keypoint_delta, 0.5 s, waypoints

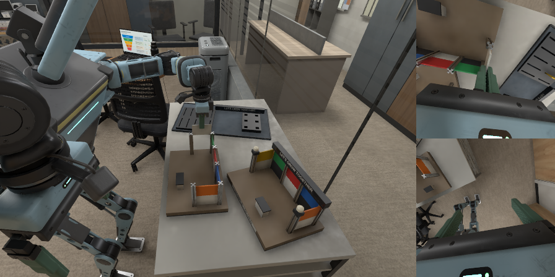R -186 305 164, 0 100 1, -9 1 -100, 110. L -23 517 718, 0 100 0, -9 0 100, 3. Base. Camera 699, 0 63 77, 100 -1 0

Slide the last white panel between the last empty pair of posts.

R500500500 L500556500500501495500501504
